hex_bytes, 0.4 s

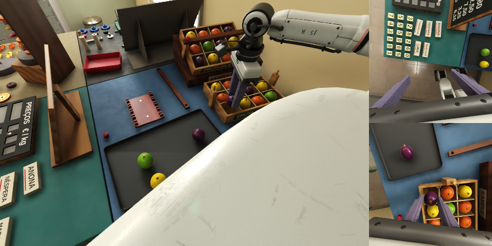R 176 429 442, 0 100 -1, -9 0 100, 43. L -381 235 -23, 0 100 0, 74 0 67, 128. Base. Head -42 52. Camera 514, 0 79 62, 100 0 0

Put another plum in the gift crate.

80480C8F67E67E1800AB2800800800800800800000800800800800800
